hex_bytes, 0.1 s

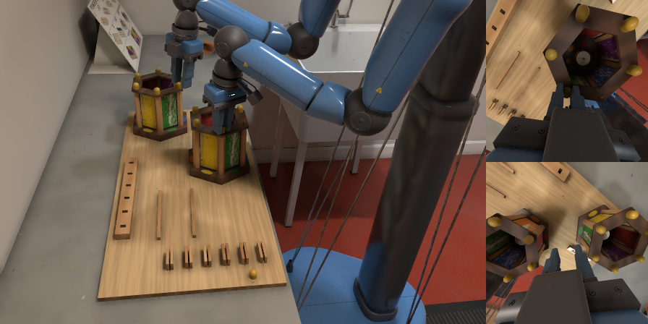R -146 505 1089, -10 99 -2, -79 -7 61, 30. L -29 547 925, -8 99 11, 79 0 61, 16. Base. Camera 726, 3 58 82, 100 -4 0

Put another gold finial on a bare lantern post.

800800800800800800AF48008008007F77FC7FFB0E800800800
